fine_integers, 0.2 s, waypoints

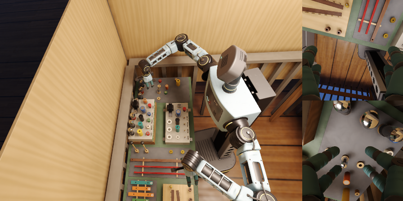R 439 -422 954, 0 1 -100, 22 -98 -1, 41, tips 19 -28 131, 19 28 131, -19 27 131, -19 -28 131. L 340 300 1119, 0 0 -100, 0 -100 0, 112, tips 19 66 131, 19 -66 131, -19 -66 131, -19 66 131. Base. Camera 447 482 2176, 0 -53 -85, -97 19 -12
43923,-42202,95395,-31155,-3393,-9,4050,1899,-2850,13058,1857,2821,13096,-1857,2725,13074,-1857,-2789,13058,34031,29961,111939,-31406,2,6,11170,1857,6610,13104,1857,-6606,13105,-1857,-6606,13105,-1857,6614,13101,0,0,0

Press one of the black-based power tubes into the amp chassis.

46613,-48732,95473,-31286,-2505,-109,3997,1903,-2830,13054,1857,2763,13093,-1857,2737,13028,-1857,-2768,13014,33956,29994,111947,-31404,8,7,11170,1857,6610,13104,1857,-6606,13105,-1857,-6607,13105,-1857,6614,13101,-57,33,1
